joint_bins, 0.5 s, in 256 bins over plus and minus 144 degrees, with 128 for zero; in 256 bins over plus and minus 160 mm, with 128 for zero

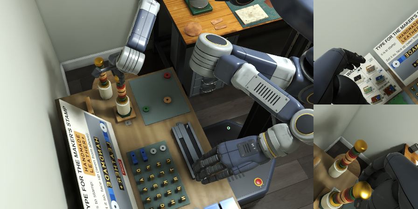R joints 14 97 -105 70 78 -107 138, 547 -165 1081, 0 0 -100, 7 -100 0, 29, tips 15 22 125, 24 65 126, 7 66 125, -10 43 56, -22 42 50. L joints -23 105 67 120 -62 -115 -95, 420 320 1261, 25 -4 -97, -95 16 -26, 96, tips 15 12 123, 21 -106 124, 4 -106 125, -13 -107 122, -28 -104 102. Torso joints 692. Base. Camera 669 549 2022, -19 -50 -85, -94 35 0

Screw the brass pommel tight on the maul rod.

128 128 128 128 128 128 128 126 128 120 128 128 141 128 128 138 129 128 127 131 128 127 130 128 128 128 128 128 128 128 255 128 128 128 128 128 128 128 128 128 128 128 128 128 128 128 128 128 128 128
